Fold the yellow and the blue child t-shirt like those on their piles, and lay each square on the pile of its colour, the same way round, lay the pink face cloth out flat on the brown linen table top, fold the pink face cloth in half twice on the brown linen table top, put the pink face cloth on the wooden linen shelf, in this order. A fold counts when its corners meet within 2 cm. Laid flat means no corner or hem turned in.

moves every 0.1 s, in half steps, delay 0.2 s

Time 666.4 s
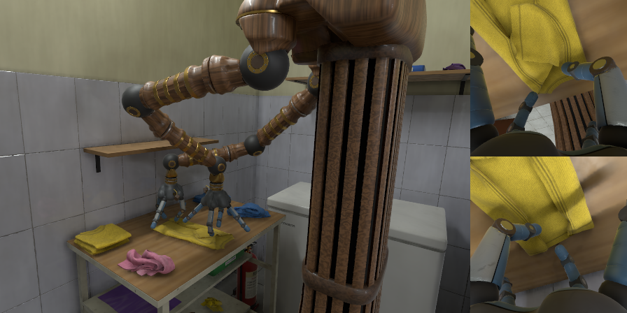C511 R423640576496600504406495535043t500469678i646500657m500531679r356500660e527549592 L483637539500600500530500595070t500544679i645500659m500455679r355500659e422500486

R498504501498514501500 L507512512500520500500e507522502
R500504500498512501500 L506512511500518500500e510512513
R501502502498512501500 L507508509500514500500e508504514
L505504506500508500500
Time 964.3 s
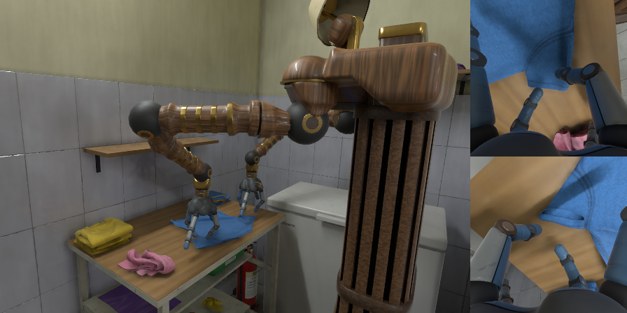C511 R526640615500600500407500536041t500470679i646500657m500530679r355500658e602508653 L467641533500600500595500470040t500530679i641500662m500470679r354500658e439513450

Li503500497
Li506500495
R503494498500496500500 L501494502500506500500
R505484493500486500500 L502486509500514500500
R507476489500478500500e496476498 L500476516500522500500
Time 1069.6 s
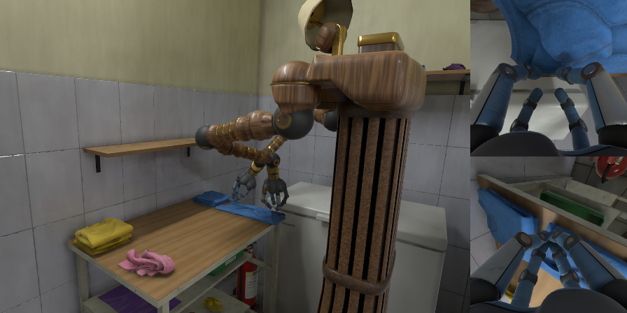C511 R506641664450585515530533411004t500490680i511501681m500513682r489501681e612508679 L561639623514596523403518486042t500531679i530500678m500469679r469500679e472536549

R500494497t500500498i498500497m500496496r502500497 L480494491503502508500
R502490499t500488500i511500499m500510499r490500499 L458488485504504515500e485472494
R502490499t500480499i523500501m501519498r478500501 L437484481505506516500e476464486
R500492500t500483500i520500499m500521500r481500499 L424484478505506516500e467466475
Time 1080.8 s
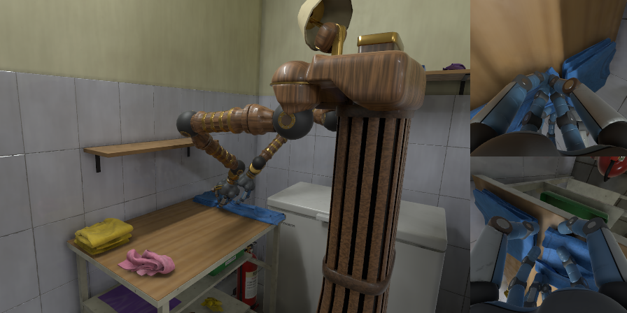C511 R504644664450585515529532410053t500464678i536500679m499536679r464500679e610512679 L485641633470585543406466502000t500509681i512501681m498491683r488501684e455521533

R502500496t500502500i497500500m501498500r503500500
R502502496t500504500i495500500m501496500r505500500
R505502496i495500500m501496500
R505502496t500504501i495500500m501496501r505500500
R505502496t500504501i495500500m501496501r505500500
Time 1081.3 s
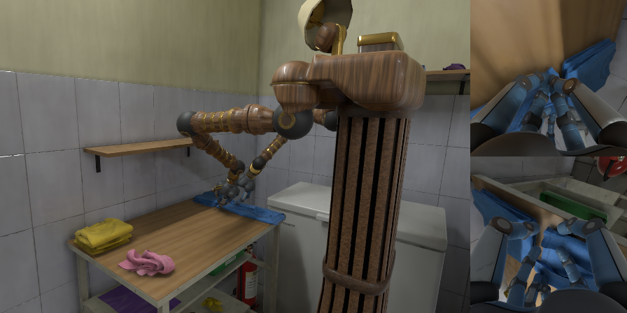C511 R504645664450585514529532410047t500466678i533500679m499533678r467500679e611513679 L485641633470585543406466502000t500509681i512501681m498491683r488501684e455521533

Rt500504500i495500500m501496500r505500500
R503502498t500506500i495500500m501496500r505500500
R505502496t500506500i495500500m501496500r505500500
R505502496t500505500i495500500m501496501r505500500
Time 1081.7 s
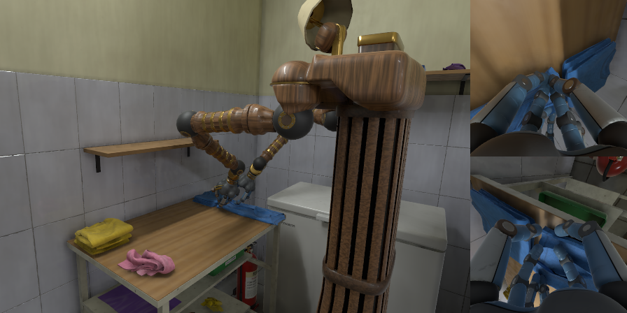C511 R505645663450585514529532410037t500471679i527500679m499527678r472500679e611514679 L485641633470585543406466502000t500509681i512501681m498491683r488501684e455521533

R503502495t500506500i495500500m502497501r506500500
R503502495t500505500i495500500m502496501r506500500
R503502498t500505500i495500500m502496501r506500500
R503502498t500506500i495500500m502496501r506500500
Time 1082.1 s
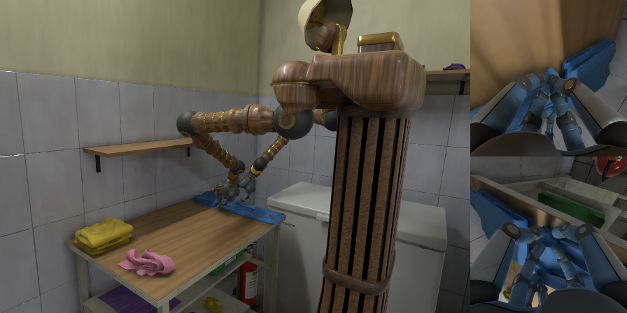C511 R505646663450585514529532410024t500478679i522500679m498522678r478500679e612514679 L485641633470585543406466502000t500509681i512501681m498491683r488501684e455521533

R505502496t500506500i495500500m502496501r506500500
R505502496t500506499i494501499m502495500r506500499
R505502496t500506499i494501499m502495500r507500499
Rt500505499i494501499m503495500r506500499
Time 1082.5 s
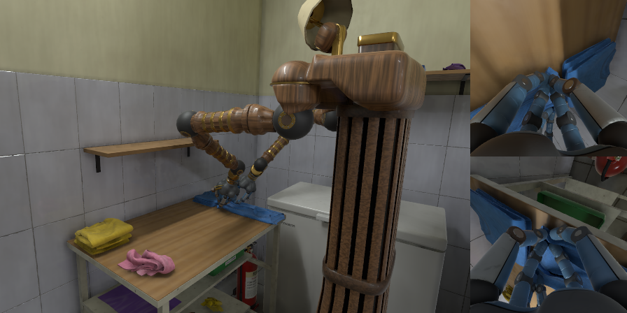C511 R506646663450585515529532410011t500485679i516499679m497515679r485500680e613515679 L485641633470585543406466502000t500509681i512501681m498491683r488501684e455521533

R502502496t500505500i494501499m503495500r506500499
R502500496t500505500i494501500m503494500r508500500
Rt500506499i493501499m503493499r509500500
R502498499t500508499i498501498m503491500r511501498
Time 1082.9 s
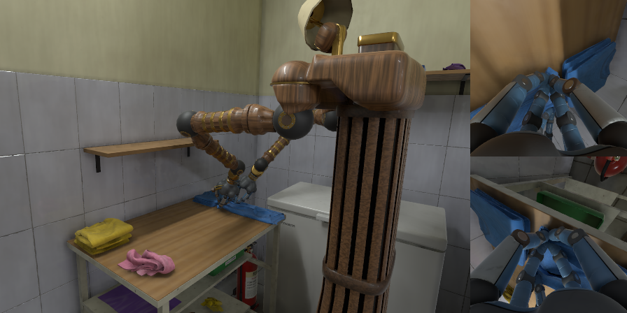C511 R507647662449585515529532410004t500489680i513499680m497512680r487499681e614515679 L485641633470585543406466502000t500509681i512501681m498491683r488501684e455521533

Rt500509499m503490499r511501497
R499498498t500509498i491502496m503491496r511502496
Rt500510493i484502494m503487492r517501492
Rt500514491i479501492m503481490r523502489
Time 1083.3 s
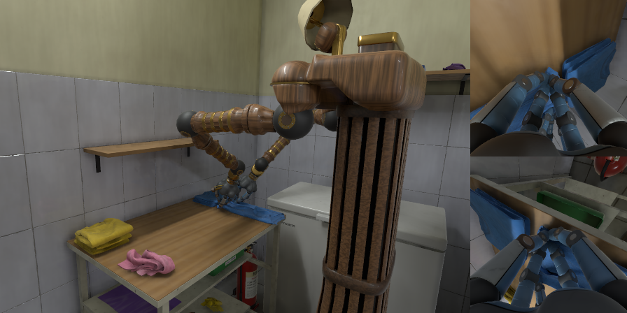C511 R507646662449585515529532410001t500490683i515499681m497510683r488499685e614514679 L485641633470585543406466502000t500509681i512501681m498491683r488501684e455521533

Rt500514491i479501491m503479490r524501488
Rt500514492
hold
Rm504479489
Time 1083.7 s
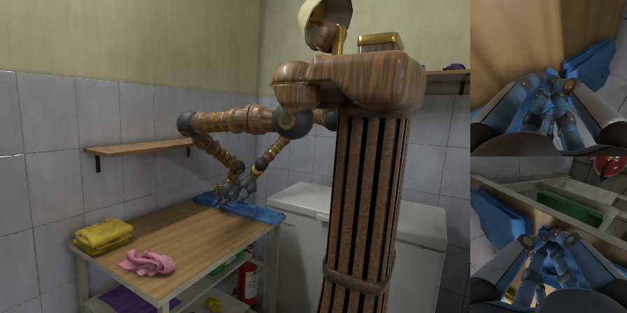C511 R507646662450585515529532410001t500491682i511499682m496511684r489499684e614514679 L485641633470585543406466502000t500509681i512501681m498491683r488501684e455521533

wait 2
R500496497
R500490497
R499488496
R499486496
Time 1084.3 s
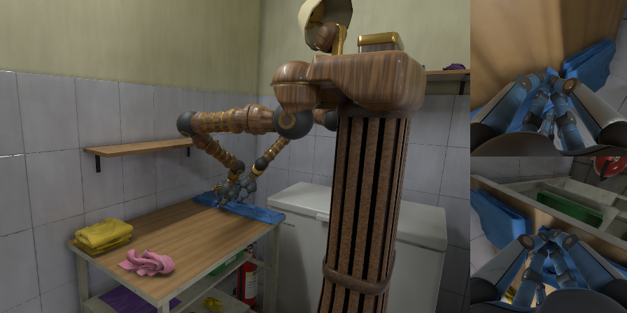C511 R507645662450585515529532410001t500491682i511499683m496511684r489499684e614514679 L485641633470585543406466502000t500509681i512501681m498491683r488501684e455521533

R500486497
R500486497
R500486497
R499486498
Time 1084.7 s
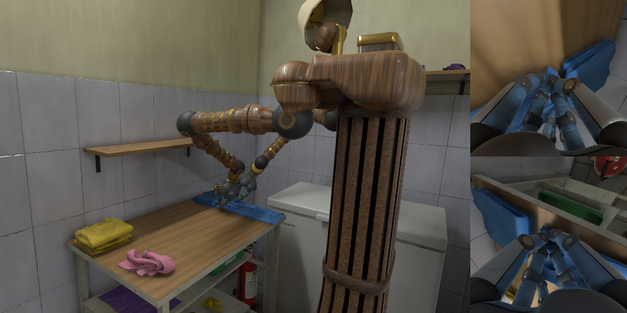C511 R507643662450585515529532410001t500491682i511499683m496511684r489499684e614511679 L485641633470585543406466502000t500509681i512501681m498491683r488501684e455521533

hold
R500496497
hold
hold
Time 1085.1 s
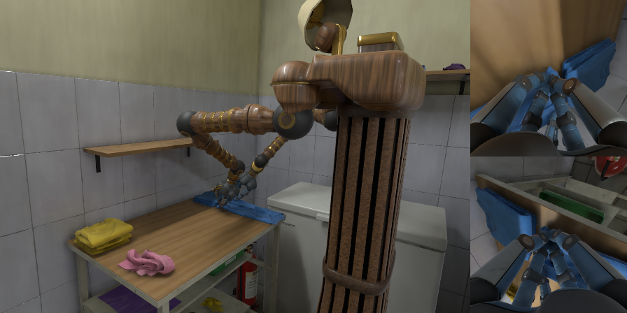C511 R507641662450585515529532410001t500491682i511499683m496511684r489499684e614510679 L485641633470585543406466502000t500509681i512501681m498491683r488501684e455521533

R499490498 L499490498
R497482500 L499482498500498500500
R497476500503498500500 L497476500
R494476499 L496476501e502480506
R494474502 L492474503501498502500
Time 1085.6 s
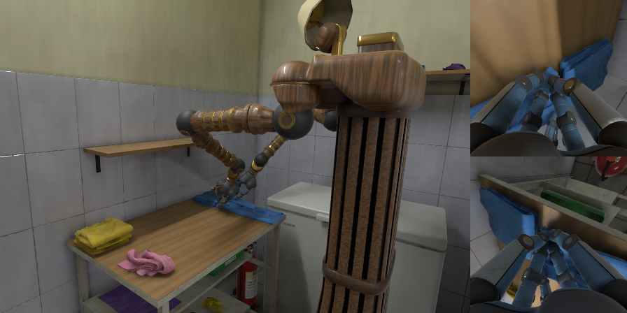C511 R506638663449585515529533410001t500491682i511499683m496511684r489499684e613507679 L485638633470585543406466501000t500509681i512501681m498491683r488501684e455519533

R492474503 L494476505i482499490
R491474505503498500500 L492476506
R488480504 L492480506
R486482508 L488482507501498502500
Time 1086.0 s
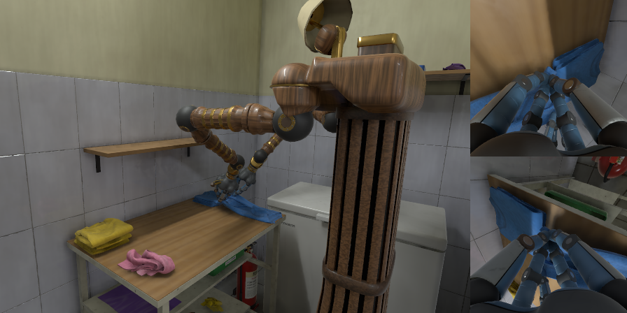C511 R505633664449585515530534411001t500491682i511499683m496511684r489499684e612501678 L483633635469585543406466500000t500509681i512501681m498491683r488501684e455515533

R485486510501500502500 L485486510
R482488512 L483488514503500500500
R478486515501500502500 L480488516
R476486519501500502500 L474488518502500503500
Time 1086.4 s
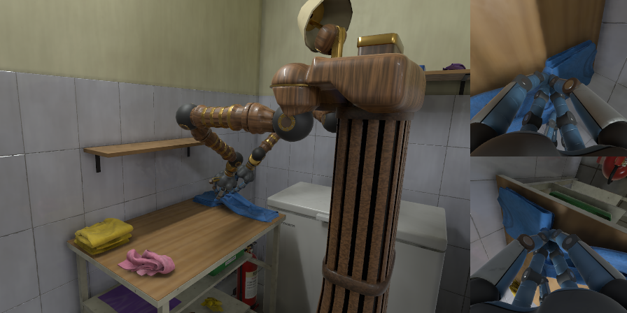C511 R501630667449584516530535411001t500491682i511499683m496511684r489499684e609498678 L480630638468584544406465499000t500509681i512501681m498491683r488501684e455514533

R473488521502500503500 L472488520e506494511
R473492521 L472490522
R473494521 L472492522501500502500
R472494522501500502500 L472498520502500503500
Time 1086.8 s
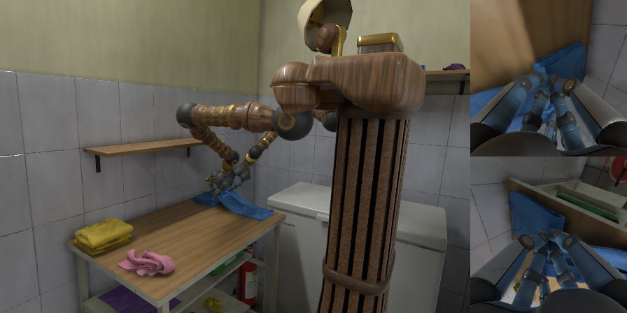C511 R495628671447583517529536412001t500491682i511499683m496511684r489499684e605496677 L473628643467583544407464499000t500509681i512501681m498491683r488501684e455512534

R472494522502500503500 L472496520
R474496518502500503500 L474498518502500503500
R475498520502500503500 L475498520502500503500
R475498520504500505500 L475498520502500503500e509508511
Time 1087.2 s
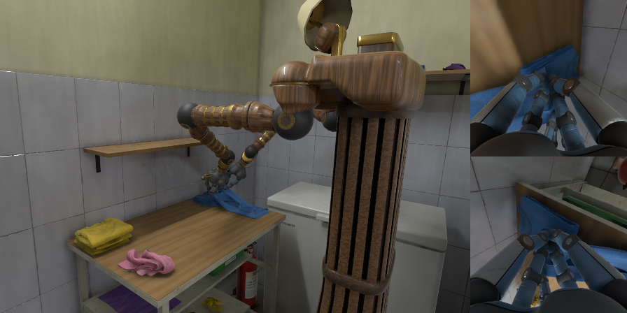C511 R488627677446582517529538412001t500491682i511499683m496511684r489499684e601496677 L467628648466582545407462498000t500509681i512501681m498491683r488501684e456513535

R473500521 L475498520505500503500e509504511
R474500518502500503500 L474500518e507508509
R474500518502500503500 L472500517502500503500e507514509
R475500517502502503500 L475500517502500503500
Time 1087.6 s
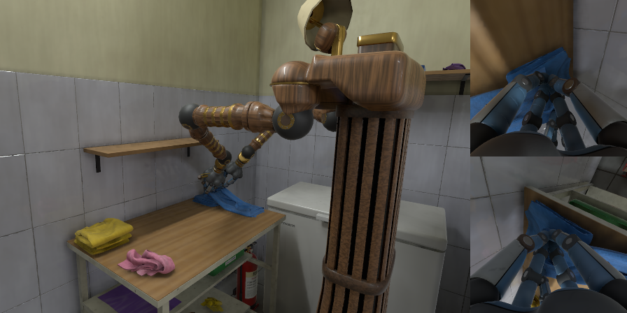C511 R482628682444581519528540413001t500491682i511499683m496511684r489499684e597498676 L461628653464581547408460498000t500509681i512501681m498491683r488501684e457514537

R475498517502500503500 L475498517502500503500
R477500516502500503500 L477500516502500503500
R478500515502500503500 L478500515502500503500
R479502512 L480502513
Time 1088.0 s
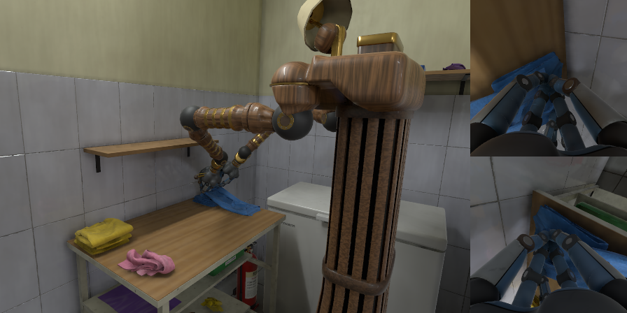C511 R477628686442579520527541413001t500491682i511499683m496511684r489499684e594500676 L455628657462579548409458497000t500509681i512501681m498491683r488501684e459516538

R480504513504500502500 L480504511
R482506512 L482508509501500502500
R483508511 L482510509
R485510507 L485510510501500502500
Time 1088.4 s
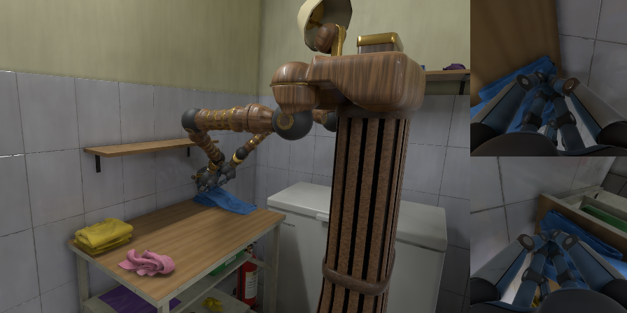C511 R472630690441578521527543414001t500491682i511499683m496511684r489499684e590503675 L450630661461579548410458497000t500508681i512501681m498491683r488501684e460519539

R485510507501500502500 L485508507
R488508507 L487506506
R491506507 L491506505503500500500e510510510
L496504501e510508513
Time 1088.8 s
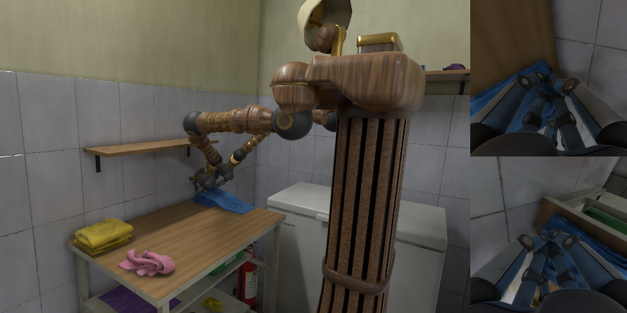C511 R468632692441578521527543414001t500491682i511499683m496511684r489499684e587505675 L447632663461578548410457497000t500508681i512501681m498491683r488501684e461522541

L499500498501500502500e507506505
R501498494 Le505512506
hold
hold
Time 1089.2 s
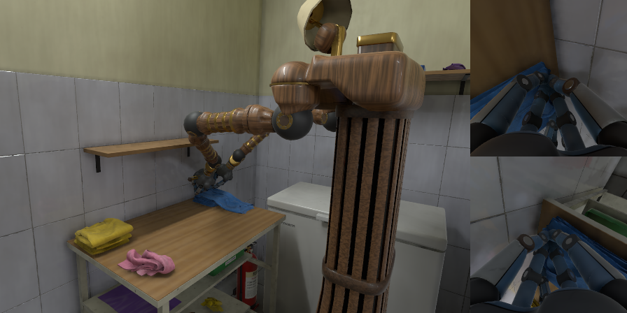C511 R468633693441578521527544414001t500491682i511499683m496511684r489499684e586506674 L446633664461578549410457496000t500508681i512501681m498491683r488501684e462522541

hold
R500494497 L500494497
R502488499501500502500 L499488496501500502500
R502486499 L499484496
R502484499500502503500 L499484496501500502500
